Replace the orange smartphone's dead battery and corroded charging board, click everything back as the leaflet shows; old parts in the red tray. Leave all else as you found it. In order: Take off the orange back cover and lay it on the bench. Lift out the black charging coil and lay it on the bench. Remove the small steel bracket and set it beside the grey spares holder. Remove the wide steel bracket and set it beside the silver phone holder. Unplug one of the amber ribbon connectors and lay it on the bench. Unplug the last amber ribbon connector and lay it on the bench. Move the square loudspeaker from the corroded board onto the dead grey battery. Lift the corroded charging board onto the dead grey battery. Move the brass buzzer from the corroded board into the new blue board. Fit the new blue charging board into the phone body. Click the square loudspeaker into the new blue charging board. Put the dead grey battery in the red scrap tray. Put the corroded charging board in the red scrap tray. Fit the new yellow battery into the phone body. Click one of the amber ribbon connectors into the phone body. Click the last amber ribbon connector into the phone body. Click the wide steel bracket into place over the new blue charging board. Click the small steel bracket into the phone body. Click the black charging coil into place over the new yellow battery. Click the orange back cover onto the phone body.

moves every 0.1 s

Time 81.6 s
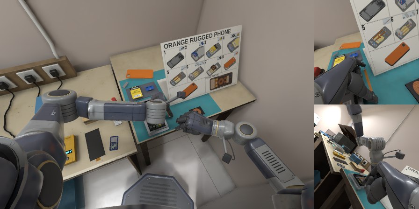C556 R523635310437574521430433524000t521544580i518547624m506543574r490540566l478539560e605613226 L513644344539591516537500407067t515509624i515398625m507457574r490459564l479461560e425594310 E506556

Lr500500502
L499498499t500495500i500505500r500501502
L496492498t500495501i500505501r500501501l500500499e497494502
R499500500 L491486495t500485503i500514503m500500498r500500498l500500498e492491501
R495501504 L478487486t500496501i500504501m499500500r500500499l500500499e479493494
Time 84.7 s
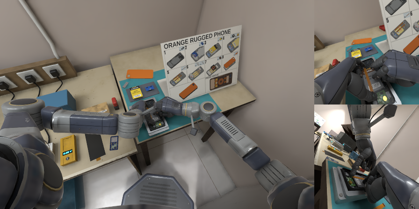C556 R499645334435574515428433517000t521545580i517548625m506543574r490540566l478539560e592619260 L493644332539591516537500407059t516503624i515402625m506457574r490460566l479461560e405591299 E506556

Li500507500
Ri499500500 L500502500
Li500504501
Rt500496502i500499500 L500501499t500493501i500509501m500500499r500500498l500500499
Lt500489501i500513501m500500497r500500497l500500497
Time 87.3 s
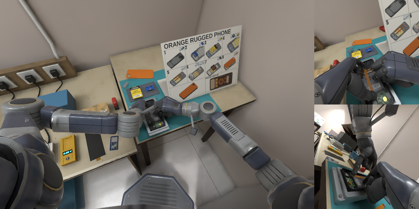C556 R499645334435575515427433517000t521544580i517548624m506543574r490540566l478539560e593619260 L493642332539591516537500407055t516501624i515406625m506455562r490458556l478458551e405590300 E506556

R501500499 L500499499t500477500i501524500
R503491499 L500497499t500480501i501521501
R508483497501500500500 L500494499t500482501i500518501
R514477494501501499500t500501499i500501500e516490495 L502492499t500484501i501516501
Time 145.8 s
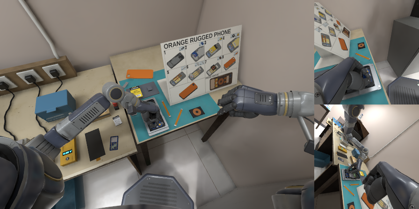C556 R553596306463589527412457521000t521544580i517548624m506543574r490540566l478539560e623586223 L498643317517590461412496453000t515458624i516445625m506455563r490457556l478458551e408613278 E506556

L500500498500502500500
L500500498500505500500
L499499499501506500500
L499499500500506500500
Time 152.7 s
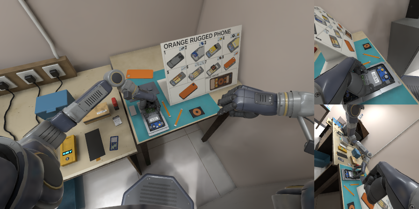C556 R552596306463589527412457521000t521544580i517548624m506543574r490540566l478539560e623586223 L495643333516591461407501463022t516479624i515428625m507455564r490457556l478458551e411608288 E506556

L498487504i500505499m500500503r500501503
L495483510500499500500l501501502
L490486524500496500500e498487513
L485492536500493500500t500495499i501506499m500501501r500500501e499486514
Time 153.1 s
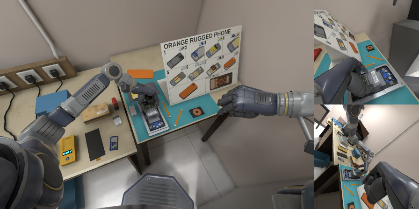C556 R553596306463589527412457521000t521544580i517548624m506543574r490540566l478539560e623586223 L493638338517591462408501461023t515480625i515429625m507455566r490458559l479459554e410605292 E506556

L481496543500491499500i501505499e502487515
L480499545500492499500l500500501
L480500546500492500500
L481500546501491500500t500493499i500506499
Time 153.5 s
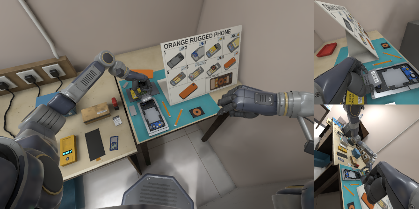C556 R553596306463589527412457521000t521544580i517548624m506543574r490540566l478539560e623586222 L485637358522590463414501450022t515480625i515429625m507456567r490458560l479459554e413599299 E506556

L480499547501491500500t500492499i500507499m500499499r500500499l500500499
L482499546501491500500t500491499i500508499m500499498r500500498l500500498e514481522
L489499544501488501500t500490498i501510498r500499497
L496499541501484501500t501489498i502511498m500500497l500499498
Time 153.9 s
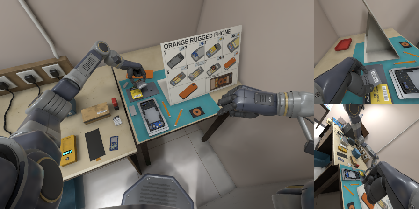C556 R553596306463589527412457521000t521544580i517548624m506543574r490540566l478539560e623586222 L479637377527590467421501439022t515479625i515429626m507455566r490458559l478459553e419592308 E506556

L505499532501483500500
L511499523501483500500r499499499
L514499515501484500500m500499499l500500499
L514500509501486500500
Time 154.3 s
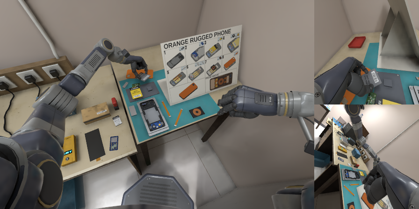C556 R552596305463589527412457521000t521544580i517548624m506543574r490540566l478539560e623586222 L482637391535591475440501420022t515479625i516429626m507455563r490457557l478458552e423591310 E506556

L511499505500490500500t501491498i501509498r500500499
L508499502500494500500t500494499i500506499m500500501r500501500l501500500
L504499500501497500500t500495499i500505499m500501502r500501502l501500502
Lm500501503l501501502
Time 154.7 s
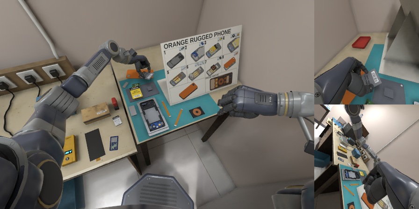C556 R552596306463589527412457521000t521544580i517548624m506543574r490540566l478539560e623586222 L486637393537591480449501414023t515480625i515429626m507455564r490458557l478459551e423592310 E506556

Lm500501503r500501503l501501502
Ll500501502
Le499496502
L498500498 B500500499
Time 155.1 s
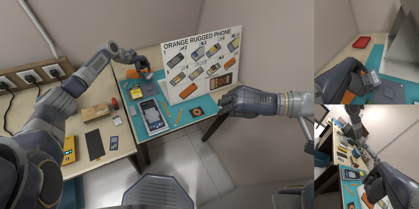C556 R552596306463589527412457521000t521544580i517548624m506543574r490540566l478539560e623586222 L486637393537591480449502414022t515480624i515429626m507456567r490459560l478460554e422591310 E506556

L494500498500499500500 B500500497
L492499498 B501500494
L489499497500498500500 B501499492
L487499497500498500500 B501499490
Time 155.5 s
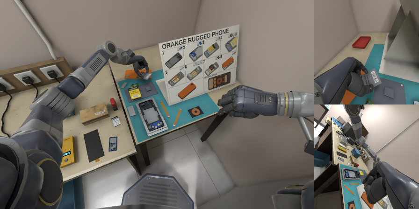C556 R553596306463589527412457521000t521544580i517548624m506543574r490540566l478539560e623586222 L483637392538591480451502413022t515480624i515429626m507456567r490459560l478460554e420592309 E506556

L485499496500498500500 B501499488
L482499495500497500500 B501499486
L479499494500496500500 B502499485
L477499494500496500500 B502499483
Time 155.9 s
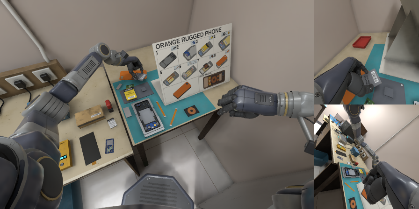C556 R553596306463589527412457521000t521544580i517548624m506543574r490540566l478539560e623586222 L477637391538591482454502411022t515480624i515429626m507456567r490459560l478460554e415594305 E506556

L476500494500497500500 B502499481
L475500492499497500500 B502499480
L473499491500496500500e484501487 B502498479
L471499491500495500500 B502498478
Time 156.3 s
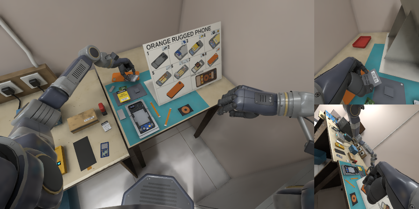C556 R553596306463589527412457521000t521544580i517548624m506543574r490540566l478539560e623586222 L464637388539591484460501408022t515480624i515429626m507456567r490459560l478460554e408595299 E506556

L471499490500495500500 B503498477
L472499489500496500500 B503499477
L471499489500496500500 B502499477
L471499489500495500500 B502498477
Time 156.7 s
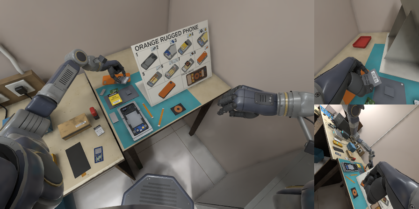C556 R553596306463589527412457521000t521544580i517548624m506543574r490540566l478539560e623586222 L452637384540591487467502406022t515480624i515429626m507456567r490459560l478460554e402597291 E506556

L471499487500495500500e487502483 B503498477
L473499487499495500500 B503499477
L473499488499496500500 B502499477
L474500488500496500500 B502498478
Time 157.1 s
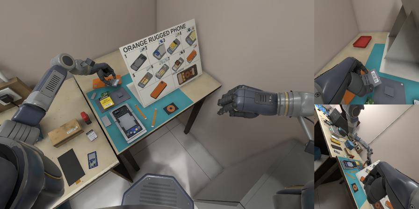C556 R553596306463589527412457521000t521544580i517548624m506543574r490540566l478539560e623586222 L440637379541590490474501403022t515480624i515429626m507456567r490459560l478460554e397599283 E506556

L476499487500496500500 B502498480
L479499487500496500500 B502499481
L480499489500496500500 B502499482
L481499490500497500500e494499488 B502499484
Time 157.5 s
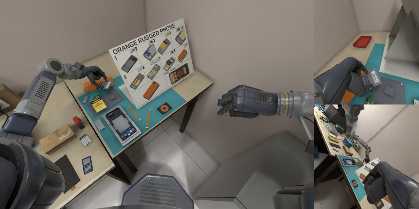C556 R553596306463589527412457521000t521544580i517548624m506543574r490540566l478539560e623586223 L430637374542591493480501402022t515480624i515429626m507456567r490459560l478460554e395601276 E506556

L483500490500498500500 B501499486
L486499491500498500500 B501499487
L489499492500498500500 B501499489
L491499494500498500500 B501499492
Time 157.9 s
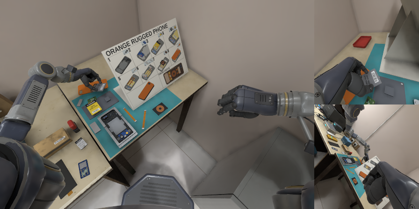C556 R553596306463589527412457521000t521544580i517548624m506543574r490540566l478539560e623586223 L423637371542591494484501401022t515480624i515429626m507456567r490459560l478460554e393601271 E506556

L493500495 B501500494
L496499497500499500500 B501500496
L498499498
hold
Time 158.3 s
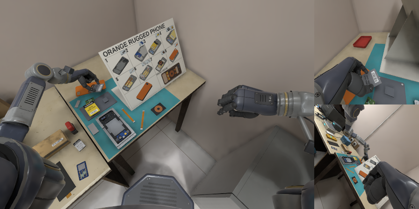C556 R553596306463589527412457521000t521544580i517548624m506543574r490540566l478539560e623586222 L421637370542591495485501401022t515480624i515429626m507456567r490459560l478460554e393601270 E506556

hold
L500499499
hold
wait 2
R500501499
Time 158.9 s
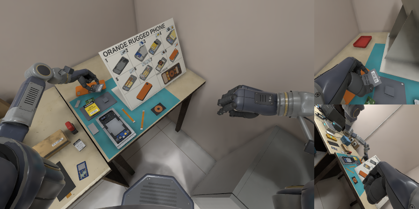C556 R553596306463589527412457521000t521544580i517548624m506543574r490540566l478539560e623586223 L421637370542591495485501401022t515480624i515429626m507456567r490459560l478460554e393601270 E506556

R500504499e500504501 Le499502501
R500507499e500508501 L500498499e498504501
R500509499e501510501 Le497506502
R500512499e501513501 Le496507502
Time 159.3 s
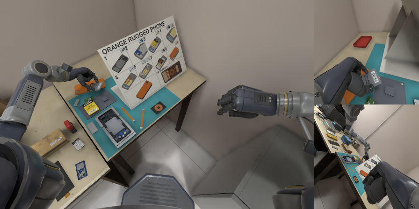C556 R553596306463589527412457521000t521544580i517548624m506543574r490540566l478539560e623585223 L421633370542591495485501401022t515480624i515429626m507456567r490459560l478460554e392600270 E506556

R500515499e500516501 Le496509502
R500517499e500517501 Le496510503
R501518499e500518500 Le495510503
R501519499e500520500 Le495510503
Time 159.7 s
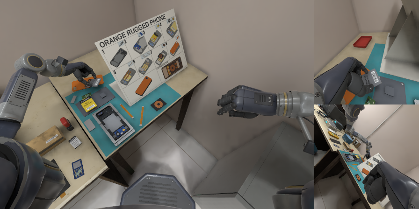C556 R553597306463589527412457521000t521544580i517548624m506543574r490540566l478539560e623586223 L421626370542591495485501401022t515480624i515429626m507456567r490459560l478460554e390597271 E506556

R500520498e500520500 Le496511504
R500520498e500520500 Le496511504
R500519499e500520501 Le496510504
R500518499e500519501 Le496509504
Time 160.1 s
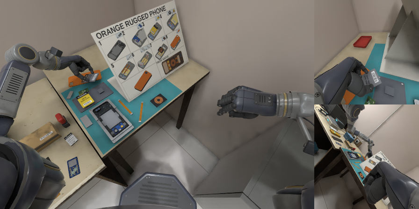C556 R553597306463589527412457521000t521544580i517548624m506543574r490540566l478539560e623585222 L421617370542591495485501401022t515480624i515429626m507456567r490459560l478460554e388592272 E506556

R500517499e501518501 Le496509504
R500515499e501516502 L500499499e496509504
R500512499e501513502 L500500499e498507503
R500510499e500509501 Le498505502
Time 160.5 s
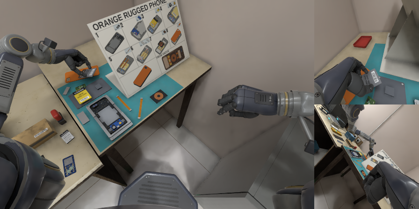C556 R553596306463589527412457521000t521544580i517548624m506543574r490540566l478539560e623585223 L421610370542591495485501401022t515480624i515429626m507456567r490459560l478460554e387589273 E506556

R500507499e500507501
R501504499
hold
R500500499
hold
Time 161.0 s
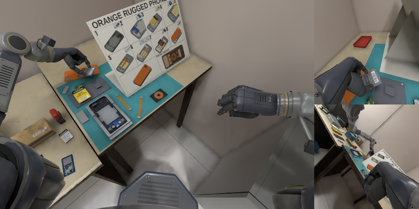C556 R553596306463589527412457521000t521544580i517548624m506543574r490540566l478539560e623586223 L421608370542591495485501401022t515480624i515429626m507456567r490459560l478460554e386588274 E506556

hold
hold
L502499506500499500500
L503499514500497500500
L505499523500495500500
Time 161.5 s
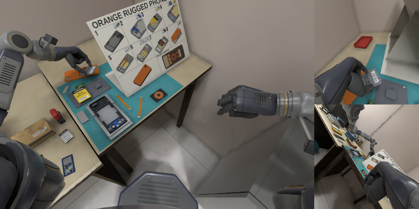C556 R553596306463589527412457521000t521544580i517548624m506543574r490540566l478539560e623586223 L422608373542590495487501401022t515480624i515429626m507456567r490459560l478460554e387588276 E506556

L506498529500494500500
L507498532500494500500m500500501l501500500
L507498533501493500500t501494499i501507499
L507498533501493501500t501492499m500500499r500500499l501499499e511488526
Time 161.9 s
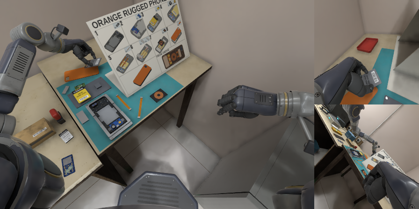C556 R553596306463589527412457521000t521544580i517548624m506543574r490540566l478539560e623586223 L425608387543590499497501400022t515480624i515429626m507456567r490459560l478460554e391584287 E506556

L507497533500493501500i501509498m500500498r500499498l500499498e512486525
L507497532500493500500t501490498i501510498m500500497e515487526
L507498532501493500500t501489498i501511498r500499498l500499498e517489525
L507498531501494500500m500499498r500499498e518488524
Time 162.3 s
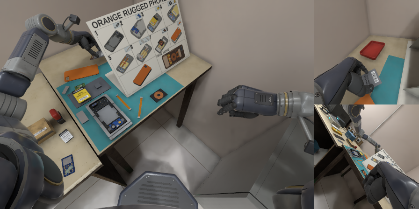C556 R552596306463589527412457521000t521544580i517548624m506543574r490540566l478539560e623586222 L428607402543590503507501400022t515480625i515429626m507456565r490458558l478459552e397578298 E506556

L507498528501494500500
L505497521501495501500
L503498513500497501500
L501499506t501491499i501509498m500500499r500500499
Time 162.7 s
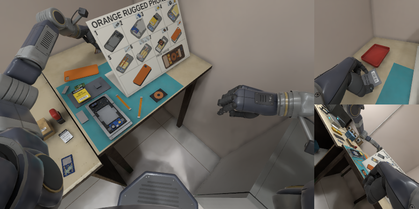C556 R552596306463589527412457521000t521544580i517548624m506543574r490540566l478539560e623586222 L430606412542591506513501401023t515480625i515429626m507455563r490457556l478458551e404574306 E506556

Lt500494499i500506499m500501500r500501500
Lt500495499i500505499m500501502r500501501l501501501
Lm500501503r500501503l501501502
Lm500500503
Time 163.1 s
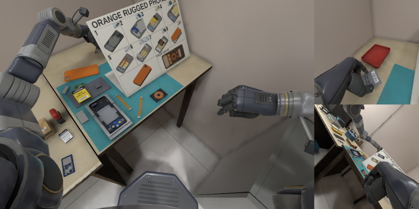C556 R552596305463589527412457521000t521544580i517548624m506543574r490540566l478539560e623586222 L430607412542591506513501401022t515480624i515429626m507456565r490458558l479459552e405574306 E506556

L498499499m500500502l500500502 B500500499
L496499497500499500500 B501500498
L495499496 B501500496
L493499495500499500500 B501500495
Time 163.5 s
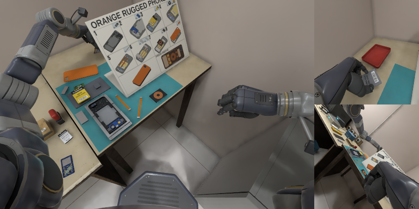C556 R552596306463589527412457521000t521544580i517548624m506543574r490540566l478539560e623586222 L428607412542591507514501401022t515480624i515429626m507456567r490458559l478459554e404574305 E506556

L492499494500499500500 B501501493
L489499492501498500500 B502501492
L488499491500498500500 B502500490
L485499491500498500500 B503500489
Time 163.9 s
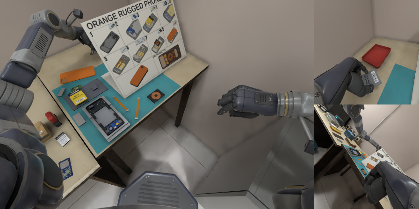C556 R553596306463589527412457521000t521544580i517548624m506543574r490540566l478539560e623586222 L425607410541591508517501401022t515480624i515429626m507456567r490458559l478459554e401576303 E506556

L486499490500498500500 B503501488
L483499488500497500500 B503501487
L482499487500497500500 B503501485
L481499486500497500500 B503500485
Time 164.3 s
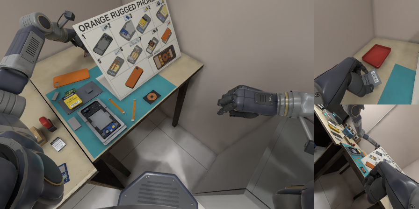C556 R553596306463589527412457521000t521544580i517548624m506543574r490540566l478539560e623586222 L417607405541591510521501402022t515480624i515429626m507456567r490458559l478459554e396577297 E506556

L481499486500497500500e489501486 B503500484
L480499485500497500500e488499485 B504501484
L480499484500497500500e490502485 B504501483
L479500484500497500500 B504501483
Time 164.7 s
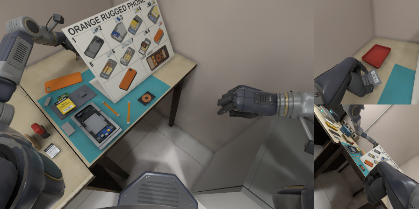C556 R552596306463589527412457521000t521544580i517548624m506543574r490540566l478539560e623586223 L408607398540591512526501403022t515480624i515429626m507456567r490458559l478459554e391578290 E506556

L480499483500497500500 B504501482
L480498483500496500500 B504501482
L480499483500496500500 B504501483
L481499483500497500500 B504501483
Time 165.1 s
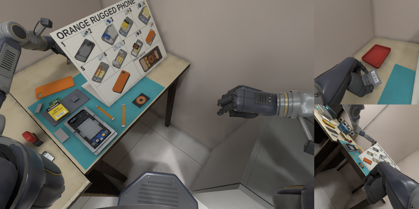C556 R553596306463589527412457521000t521544580i517548624m506543574r490540566l478539560e623586223 L399607392540591514531501405022t515480624i515429626m507456567r490458559l478459554e387581283 E506556

L482499483500497499500 B504501483
L483499483499497499500 B503500484
L483499484500497500500e493500485 B503500485
L484499484500497501500 B503501486
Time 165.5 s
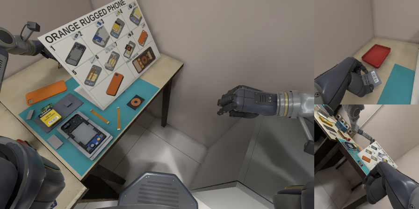C556 R553596306463589527412457521000t521544580i517548624m506543574r490540566l478539560e623586223 L391607385540590516536501407022t515480624i515429626m507456567r490458559l478459554e385582276 E506556

L486499485500497500500 B503501486
L487499487500498500500 B503501487
L488499487500498500500 B503500488
L489499488500498500500 B503500490
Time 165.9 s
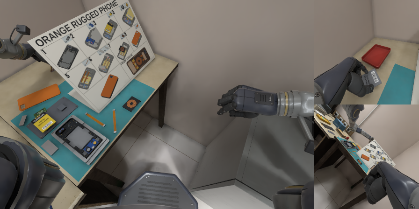C556 R553596306463589527412457521000t521544580i517548624m506543574r490540566l478539560e623586223 L385606379539591517539501408022t515480624i515429626m507456567r490458559l478459554e383582271 E506556

L492499490500498500500 B502500491
L493499491 B501501493
L494499492500499500500 B501501494
L495499494 B501500495
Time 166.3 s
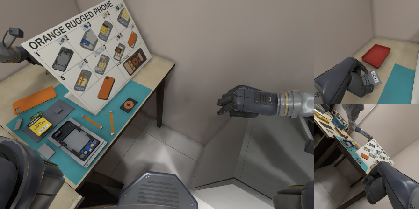C556 R553596306463589527412457521000t521544580i517548624m506543574r490540566l478539560e623586223 L381606376538591518541501409022t515480624i515429626m507456567r490458559l478459554e382583268 E506556

L498499497
L500499498
hold
hold
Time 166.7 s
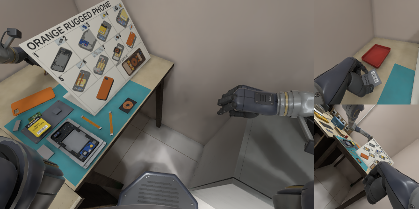C556 R553596306463589527412457521000t521544580i517548624m506543574r490540566l478539560e623586223 L380606375538591518542501409022t515480624i515429626m507456567r490458559l478459554e382584267 E506556

hold
hold
hold
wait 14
L501499506500499499500
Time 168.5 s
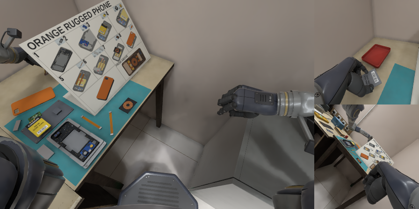C556 R553596306463589527412457521000t521544580i517548624m506543574r490540566l478539560e623586223 L380607375538591518542501409022t515480624i515429626m507456567r490458559l478459554e382584267 E506556

L502499514501498499500
L503499519501498499500
L503499521501497498500
L503499522502497498500
